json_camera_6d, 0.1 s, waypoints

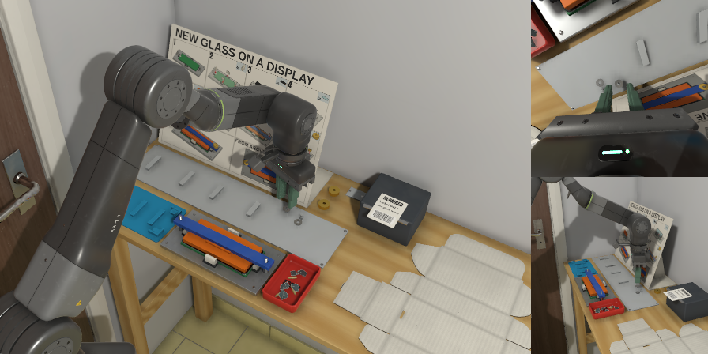R 46 45 1405, -3 72 69, -65 -54 54, 26. Camera 1051, 2 -72 -69
{"arm": {"position": [0.046, 0.045, 1.405], "rotation": [-0.760, 0.429, -0.489, -0.650, -0.540, 0.535], "gripper": 0.026}}

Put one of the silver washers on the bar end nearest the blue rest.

{"arm": {"position": [0.046, 0.045, 1.405], "rotation": [-0.760, 0.434, -0.483, -0.649, -0.541, 0.534], "gripper": 0.026}}
